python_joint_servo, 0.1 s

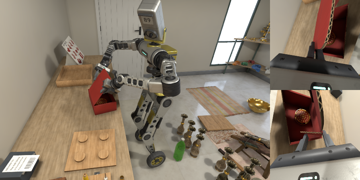R joints 74 52 -86 122 -124 42 -26, 459 -57 143, 47 59 -65, 79 4 61, 48. L joints 95 68 -106 126 -115 32 -29, 456 146 162, 53 -55 -65, -78 -3 -62, 5. Torso joints 445. Base. Camera 556 1011 706, -30 -80 -53, -94 33 3
right.servo_j([1.287, 0.903, -1.500, 2.121, -2.167, 0.728, -0.447])
right.gripper.move(0.048)
left.servo_j([1.650, 1.179, -1.855, 2.198, -2.005, 0.554, -0.512])
left.gripper.move(0.005)
torso.move(0.445)
base.move(0.000, 0.000, 0.000)

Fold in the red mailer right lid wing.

right.servo_j([1.112, 0.949, -1.424, 2.208, -2.480, 0.699, -0.368])
left.servo_j([1.438, 1.237, -1.750, 2.291, -2.445, 0.517, -0.294])
left.gripper.move(0.000)
